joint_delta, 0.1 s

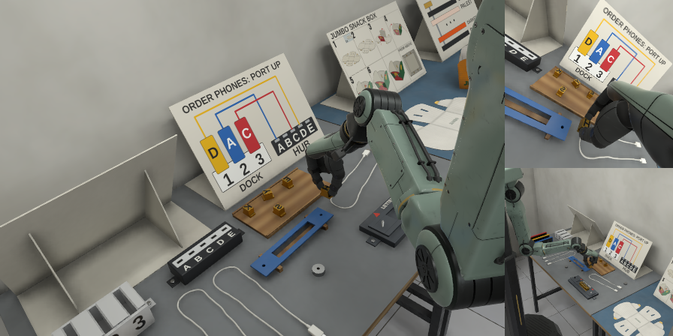R joints 56 0 104 20 -74 -35, 408 -342 75, -1 1 -100, 93 -37 -1, 7, tips 20 38 149, 21 74 150, 8 54 75, -13 51 68. Torso joints 752. Base. Camera 115 357 660, 48 -68 -56, -86 -49 -14

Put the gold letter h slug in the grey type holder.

R579484525524446422493t502511497i501489497m500500500r500499501 B500500500
